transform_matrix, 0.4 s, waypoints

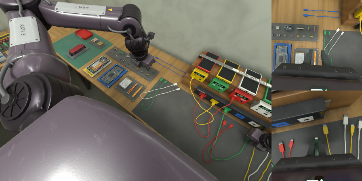R 553 -351 835, 35 -4 -94, -11 -99 0, 11. L 471 272 1013, 36 -2 -93, -5 -100 1, 28. Base. Camera 108 43 1472, 40 33 -85, 63 -78 0
right matrix: 0.932 -0.113 0.345 0.553 -0.106 -0.994 -0.040 -0.351 0.348 0.001 -0.938 0.835; gripper: 0.011
left matrix: 0.930 -0.047 0.364 0.471 -0.041 -0.999 -0.023 0.272 0.365 0.006 -0.931 1.013; gripper: 0.028
base: 0.000 0.000 0.000

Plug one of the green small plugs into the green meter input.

right matrix: 0.936 -0.084 0.341 0.566 -0.078 -0.996 -0.033 -0.276 0.343 0.004 -0.939 0.934; gripper: 0.000
left matrix: 0.930 -0.047 0.364 0.471 -0.041 -0.999 -0.023 0.272 0.364 0.006 -0.931 1.013
